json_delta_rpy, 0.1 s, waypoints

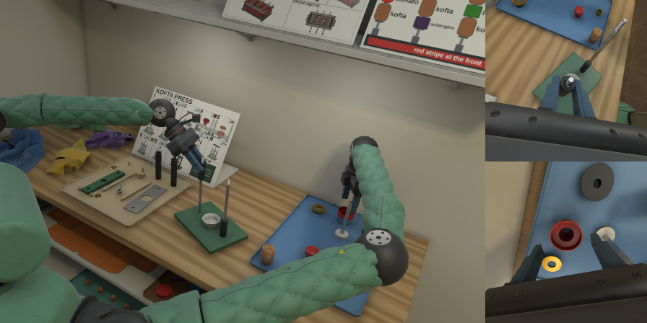R 798 -745 87, 0 0 -100, -98 -22 0, 76. L 687 -243 201, -16 -69 -71, -98 22 0, 21. Base. Camera -399 -463 843, 87 7 -48, 14 -98 11

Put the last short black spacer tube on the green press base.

{"right": {"position": {"x": -0.1, "y": -0.1, "z": 0.0}}, "left": {"position": {"x": 0.2, "y": 0.2, "z": -26.4}, "rotation": {"roll": 0.5, "pitch": -0.1, "yaw": 0.0}, "grip": 0.14}}
